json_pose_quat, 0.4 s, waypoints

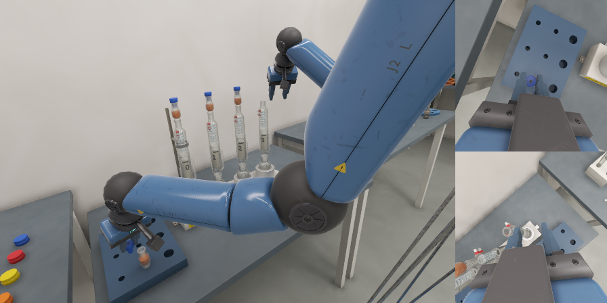R 625 -157 389, 50 -34 -80, -57 -82 0, 42. L 556 488 131, 49 9 -87, 18 -98 -1, 21. Camera 41 509 533, 76 -53 -39, -60 -80 -9
{"right": {"position": [0.625, -0.157, 0.389], "rotation": [0.093, 0.905, -0.283, 0.303], "gripper": 0.042}, "left": {"position": [0.556, 0.488, 0.131], "rotation": [0.026, -0.962, -0.084, -0.257], "gripper": 0.021}}

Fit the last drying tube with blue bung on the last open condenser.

{"right": {"position": [0.589, -0.205, 0.319], "rotation": [0.093, 0.893, -0.222, 0.381]}, "left": {"position": [0.555, 0.464, 0.133], "rotation": [0.020, -0.962, -0.082, -0.260], "gripper": 0.012}}
